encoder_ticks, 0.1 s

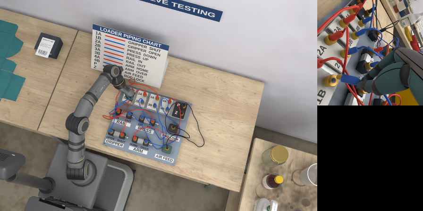R joints -15 39 -28 67 -19 92 91, 497 -116 110, -22 5 -97, -24 -97 0, 0, tips 15 32 106, 14 45 106, 5 37 57. Torso joints 494. Base. Camera -33 -421 1957, 28 7 -96, 30 -95 2
1883,2496,1730,2810,1834,3097,3086,0,15,32,106,14,45,106,5,37,57,494,0,0,2048

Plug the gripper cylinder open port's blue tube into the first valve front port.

1877,2492,1731,2824,1834,3091,3094,0,13,41,103,15,37,104,5,37,57,494,0,0,2048
